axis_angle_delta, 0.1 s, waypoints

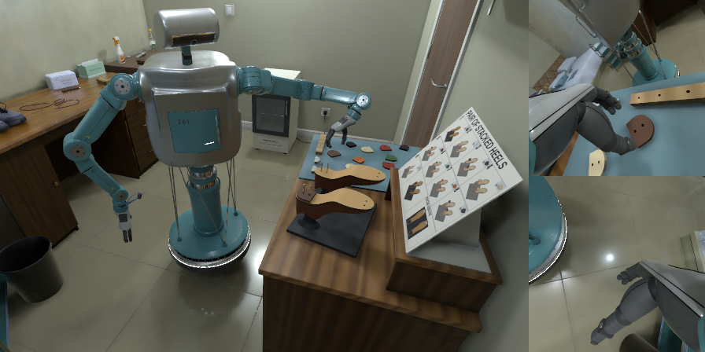R 108 -384 426, -49 -14 -86, 86 4 -50, 96, tips 15 -12 123, 21 106 124, 4 106 125. L 140 639 814, 0 -1 -100, -21 98 -1, 61, tips 15 -9 125, 24 -85 126, 7 -85 125. Base. Camera 1329 40 1476, -82 17 -55, 20 98 1

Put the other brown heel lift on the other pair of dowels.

right position: 0.0 0.0 0.0; thumb: 0.0 0.0 0.0; index: 0.0 0.0 0.0; middle: 0.0 0.0 0.0
left position: -0.3 0.0 -2.4; rotation: 0.41 0.13 0.90 0.8; gripper: 6.2; thumb: 0.0 0.0 0.0; index: 0.0 0.1 0.0; middle: 0.0 0.0 0.0
base: 0.0 0.0 0.0
